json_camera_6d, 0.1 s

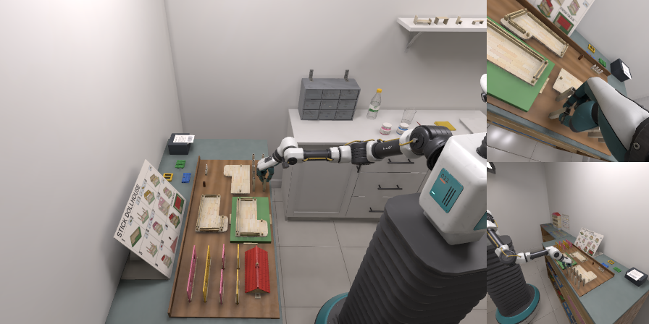R 104 87 1523, 0 77 63, -100 -4 5, 2, tips 15 33 125, 16 57 126, 6 43 74, -10 40 66, -21 39 60. Base. Camera 1119, 0 -77 -63
{"arm": {"position": [0.104, 0.087, 1.523], "rotation": [-0.068, 0.632, -0.772, -0.998, -0.041, 0.054], "gripper": 0.002, "thumb": [0.015, 0.033, 0.125], "index": [0.016, 0.057, 0.126], "middle": [0.006, 0.043, 0.074], "ring": [-0.010, 0.040, 0.066], "little": [-0.021, 0.039, 0.060]}, "base": [0.000, 0.000, 0.000]}

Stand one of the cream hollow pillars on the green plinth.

{"arm": {"position": [0.104, 0.083, 1.521], "rotation": [-0.068, 0.632, -0.772, -0.998, -0.041, 0.054], "gripper": 0.000, "thumb": [0.016, 0.040, 0.123], "index": [0.016, 0.050, 0.123], "middle": [0.006, 0.043, 0.071], "ring": [-0.010, 0.040, 0.063], "little": [-0.021, 0.039, 0.058]}, "base": [0.000, 0.000, 0.000]}
